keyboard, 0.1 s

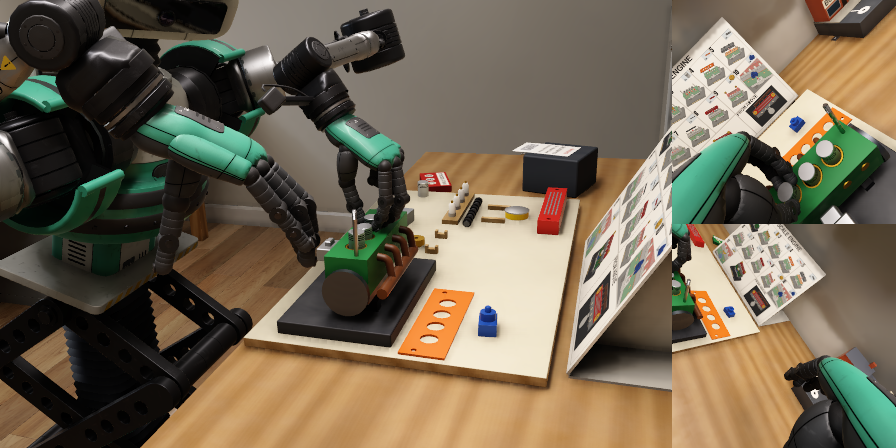R -99 229 582, 1 100 0, 99 -1 16, 96, tips 15 -12 123, 21 106 124, 4 106 125, -13 107 122, -28 104 102. L 28 328 936, -1 100 1, -86 -1 52, 13, tips 15 -33 124, 24 -60 125, 6 -62 125, -10 -43 56, -22 -42 51. Base. Camera 1256, -2 34 94, 100 6 0

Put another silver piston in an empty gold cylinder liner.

L> thumb 0 2 1 index 0 -2 0 middle 0 -2 1
